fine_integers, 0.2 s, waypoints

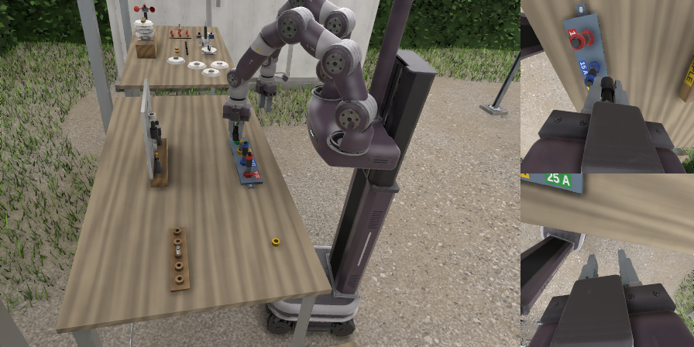R 298 -338 121, -1 0 -100, 55 -84 -1, 39. L 415 -25 152, 0 1 -100, 99 -15 0, 24. Base. Camera 386 1118 815, -5 -81 -59, -100 1 8
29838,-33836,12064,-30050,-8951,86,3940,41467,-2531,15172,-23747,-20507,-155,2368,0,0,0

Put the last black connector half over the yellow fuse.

29856,-33815,12059,-30049,-8949,85,3940,40349,-7719,14685,-22389,-22050,8,0,6,4,-2
